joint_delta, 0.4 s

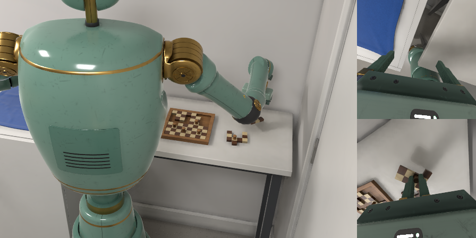R joints 20 40 1 73 75 -114 47, 420 -523 64, 1 -1 -100, -37 -93 0, 13. L joints 40 40 -64 110 85 -110 96, 366 185 73, 0 0 -100, 0 -100 0, 110. Torso joints 416. Base. Camera -1075 -247 1119, 81 1 -59, 3 -100 3

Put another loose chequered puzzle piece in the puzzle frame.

R493498434570528487244488 B500500500
